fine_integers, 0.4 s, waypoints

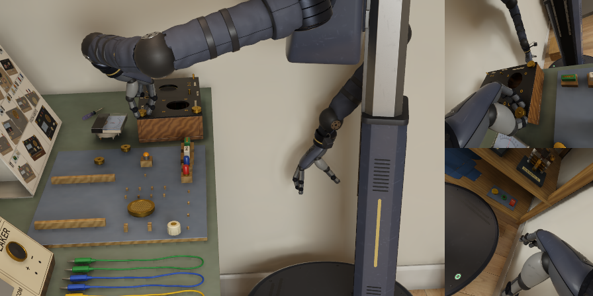R 70 -264 533, -33 -3 -94, 94 7 -33, 96, tips 15 -12 123, 21 106 124, 4 106 125, -13 107 122, -28 104 102. L 502 84 910, 0 0 -100, 59 81 0, 17, tips 15 -31 124, 23 -62 125, 5 -64 125, -10 -40 60, -21 -40 55. Base. Camera -96 1771 1658, 20 -88 -44, -98 -21 -4
7049,-26412,53292,-19596,-21217,3657,9600,1499,-1208,12305,2110,10568,12423,397,10635,12531,-1252,10672,12162,-2814,10438,10221,50237,8374,90957,-9740,-29820,-32,1678,1537,-3117,12447,2344,-6201,12510,549,-6389,12503,-1003,-4013,6049,-2081,-4003,5465,0,0,0

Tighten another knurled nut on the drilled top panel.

7068,-26430,53276,-19594,-21217,3654,9600,1492,-1200,12307,2112,10562,12425,393,10631,12533,-1256,10666,12164,-2816,10434,10224,50329,8299,91046,-12457,-28820,-7,72,1661,-5597,11498,2203,-5087,12145,556,-5099,11978,-997,-4156,5674,-2106,-4054,5194,-1,0,-4
